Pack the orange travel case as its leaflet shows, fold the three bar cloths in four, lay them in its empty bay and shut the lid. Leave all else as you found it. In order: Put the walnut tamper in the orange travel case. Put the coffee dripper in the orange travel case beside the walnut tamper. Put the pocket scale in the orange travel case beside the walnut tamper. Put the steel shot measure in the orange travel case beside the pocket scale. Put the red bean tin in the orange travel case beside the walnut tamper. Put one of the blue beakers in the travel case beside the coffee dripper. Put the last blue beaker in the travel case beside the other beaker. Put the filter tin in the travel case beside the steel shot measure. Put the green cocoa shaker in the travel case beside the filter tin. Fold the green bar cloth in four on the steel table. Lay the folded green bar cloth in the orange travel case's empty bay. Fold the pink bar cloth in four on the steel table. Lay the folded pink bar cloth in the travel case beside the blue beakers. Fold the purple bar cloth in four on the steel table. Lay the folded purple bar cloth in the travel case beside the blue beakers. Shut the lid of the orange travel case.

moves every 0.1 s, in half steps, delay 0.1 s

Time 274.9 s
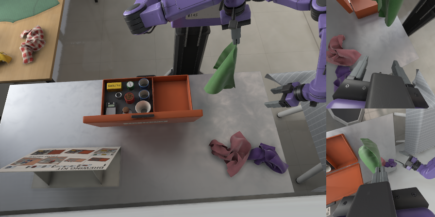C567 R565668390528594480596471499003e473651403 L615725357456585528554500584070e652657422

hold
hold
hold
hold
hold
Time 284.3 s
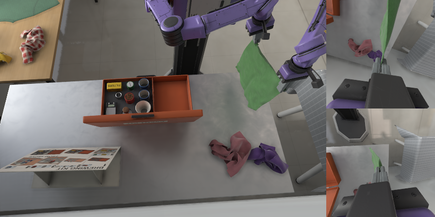C567 R599696415524597505595475520003e506664401 L613696352503599488598500522006e651638433

hold
hold
hold
hold
hold
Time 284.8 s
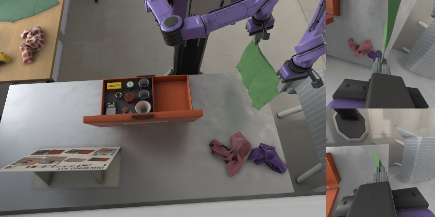C567 R599696415524597505595475520003e506664401 L613696352503599488598500522006e651638433

hold
hold
hold
hold
hold
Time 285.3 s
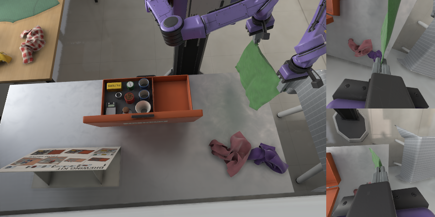C567 R599696415524597505595475520003e506664401 L613696352503599488598500522006e651638433

hold
hold
hold
hold
hold
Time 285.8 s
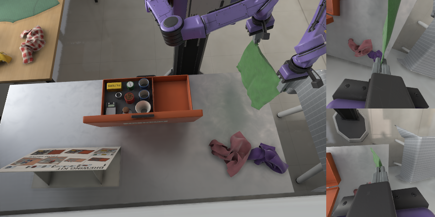C567 R599696415524597505595475520003e506664401 L613696352503599488598500522006e651638433

hold
hold
hold
hold
hold
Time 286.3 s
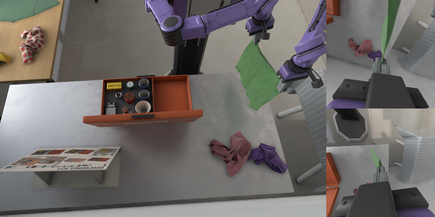C567 R599696415524597505595475520003e506664401 L613696352503599488598500522006e651638433

hold
hold
hold
hold
R500506498 L500506496
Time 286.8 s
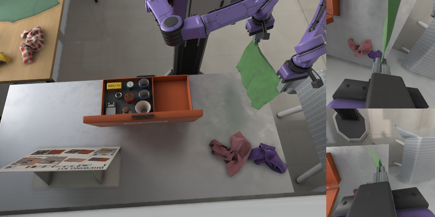C567 R599696415524597505595475520003e506664401 L613696352503599488598500522006e651638433

R498514494 L499514490
R497526490 L497524486
R493534487500500502500 L493534481
R485544485 L488544479
R479552484500500504500e481536491 L482552479
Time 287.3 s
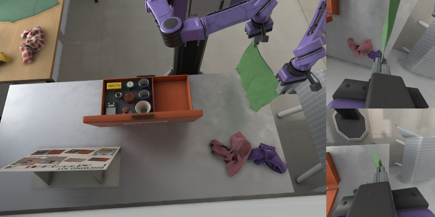C567 R599700413524597505595476520003e504667400 L612700350503599488598500522006e650640430

R469556486500500506500 L471554482e486524471
R463556489500498506500 L461556485
R455554491499500508500 L455554487
R450552492499500508500 L451552488
R447550490497500508500 L447548490
